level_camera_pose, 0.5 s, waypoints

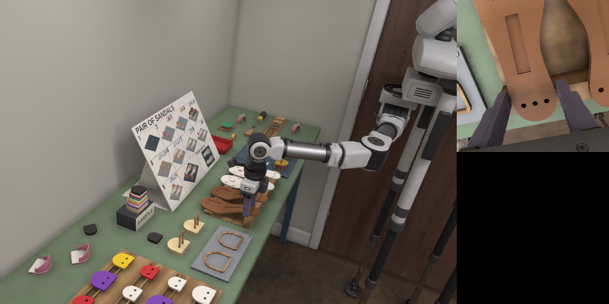R 144 710 965, 1 100 0, 39 -1 92, 52. Base. Camera 761, 5 47 88, 99 -11 0
R536677491501600500539499592052 B500500500

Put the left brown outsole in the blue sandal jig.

R536677491501600500539499592041
